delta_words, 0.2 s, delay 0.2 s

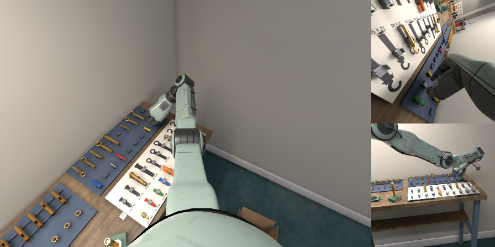R -163 694 624, -47 82 32, -54 2 -84, 10, tips 19 35 149, 21 77 150, 8 53 90, -14 48 80. Base. Camera 752, 0 76 65, 100 0 0

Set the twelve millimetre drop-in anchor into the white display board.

R down 11 tipaway 0 close 1t500500500i499500500m499499500r500500499
